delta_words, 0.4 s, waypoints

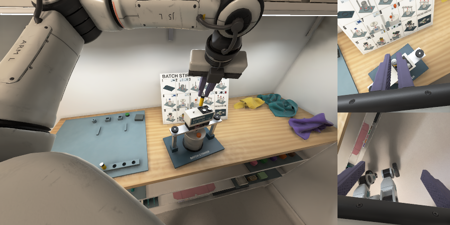R 393 230 6, 0 100 0, 53 0 -85, 128. L 130 212 368, 8 86 50, 99 0 -16, 13. Base. Head 33 40. Camera 1359, 0 64 77, 100 0 0

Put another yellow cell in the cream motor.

R right 0 L right 2 down 2 near 4 tipaway 0 close 13 B500500500
